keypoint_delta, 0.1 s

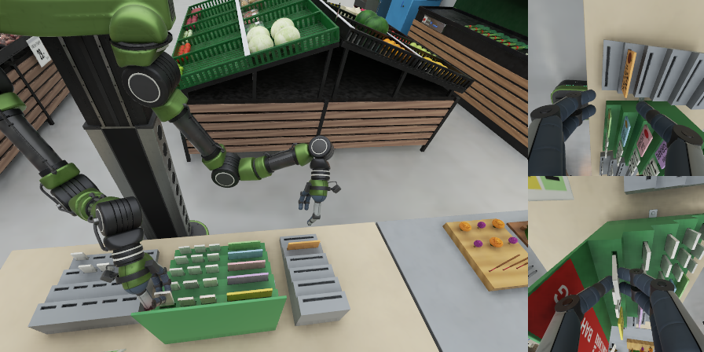R -221 665 212, 28 95 -12, -11 16 98, 2, tips 0 -9 145, 12 9 147, -12 10 147. L 190 713 506, -15 97 -19, 14 -17 -98, 56, tips 0 37 145, 12 -36 147, -12 -35 146. Base. Camera 1730, 4 72 69, 100 -5 0

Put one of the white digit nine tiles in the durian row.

R500503499499501505500499496t500507497i500492497m500493498 L500500500501499496499501504t500500500i500500500m500500500 B500500500
